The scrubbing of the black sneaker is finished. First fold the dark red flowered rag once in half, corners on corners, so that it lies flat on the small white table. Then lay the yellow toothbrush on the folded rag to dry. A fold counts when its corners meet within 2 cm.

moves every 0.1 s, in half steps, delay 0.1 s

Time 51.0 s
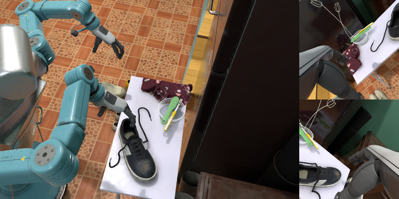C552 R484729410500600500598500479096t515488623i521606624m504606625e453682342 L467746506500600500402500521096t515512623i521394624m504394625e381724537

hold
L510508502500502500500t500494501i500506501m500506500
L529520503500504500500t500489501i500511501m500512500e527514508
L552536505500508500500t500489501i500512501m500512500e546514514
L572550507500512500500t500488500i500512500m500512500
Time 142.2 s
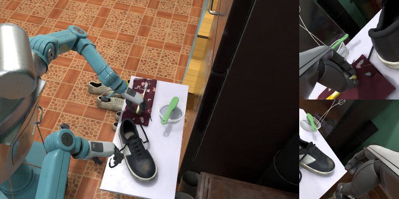C552 R479747378514599502597486518036t515521624i521572626m504572625e440712299 L504794464517598496404517523011t515468625i521443626m503441625e428749530

Lt500507499i500490499m500492500
Lt501505499i500491499
hold
Li500498500
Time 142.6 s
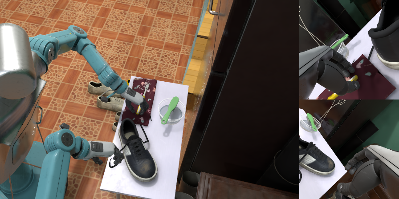C552 R479747378514599502597486518036t515521624i521572626m504572625e440712299 L504794464517598496404517523025t515473624i521433625m503434625e428749531

Lm501500500
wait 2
L500482500
L499460502
L497440514499500502500e512448524
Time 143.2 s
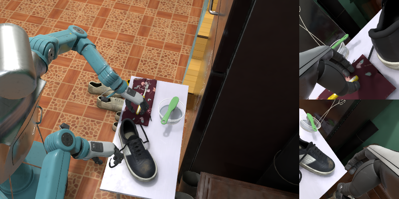C552 R479747378514599502597486518036t515521624i521572626m504572625e440712299 L504791464517598496404518523025t515473624i521433625m504434625e428747531

L494432526e508422533
L493444529501502503500
L491462529
L493472529e501392526
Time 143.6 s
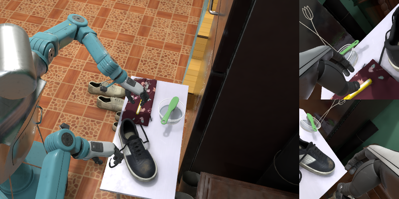C552 R479747378514599502597486518036t515521624i521572626m504572625e440712299 L502779469516599496404516524025t515473624i521433625m504434625e429731538

L494472526e515344517
L492470525501504503500e527304496
L487460538500504504500e508302475
L483446555502504505500
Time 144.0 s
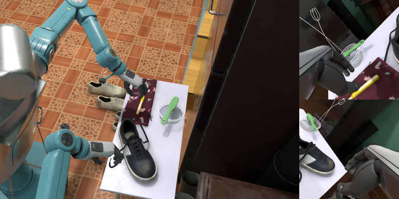C552 R480747378514599502597486518036t515521624i521572626m504572625e440712299 L501773475515599496405515526025t515473624i521433625m504434625e432695538

L482436568500502504500
L481434570500502504500
L483436566500502504500
L484442558502504505500
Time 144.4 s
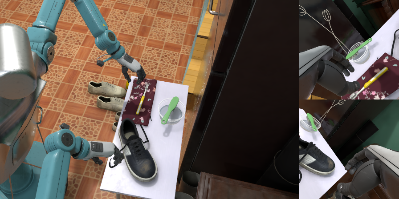C552 R479747378514599502597486518036t515521624i521572626m504572625e440712299 L497762486512599496405513527025t515473624i521433625m504434625e423674532

L489456545
L492472531501502503500
L495486517
L498494506
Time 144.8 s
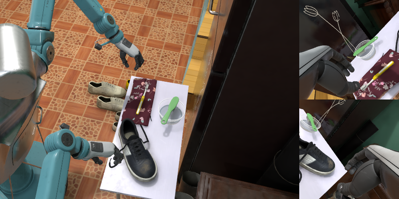C552 R479747378514599502597486518036t515521624i521572626m504572625e440712299 L494752497510599497405510529025t515473624i521433625m504434625e416658520

hold
hold
hold
hold
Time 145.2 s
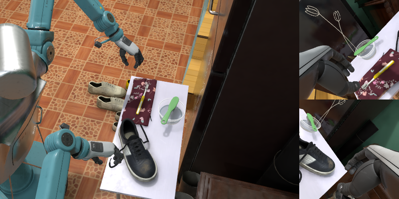C552 R479747378514599502597486518036t515521624i521572626m504572625e440712299 L494752497510599497405510529025t515473624i521433625m504434625e416657520

hold
hold
hold
hold
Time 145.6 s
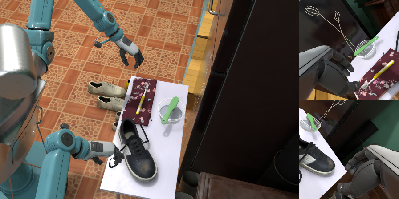C552 R479747378514599502597486518036t515521624i521572626m504572625e440712299 L494752497510599497405510529025t515473624i521433625m504434625e416657520

hold
hold
hold
hold
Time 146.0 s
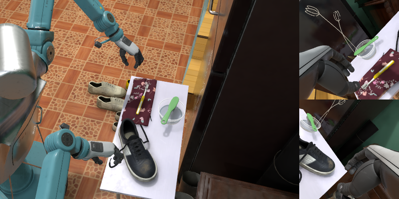C552 R479747378514599502597486518036t515521624i521572626m504572625e440712299 L494752497510599497405510529025t515473624i521433625m504434625e416657520

done
